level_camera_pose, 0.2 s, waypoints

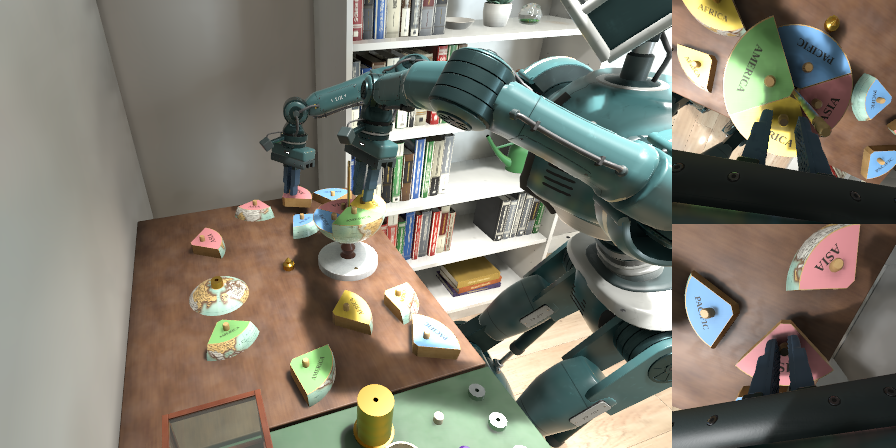R -124 553 1050, -11 99 -14, -82 -1 58, 11. L 54 440 821, -14 99 -9, -56 0 83, 26. Base. Camera 616, 0 53 85, 100 1 0
R469638512489599486418499558011 L514610455486599491444500583026 B500500500

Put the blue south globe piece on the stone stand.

R474627505492599485409499542000 L516604453485598490443500582026
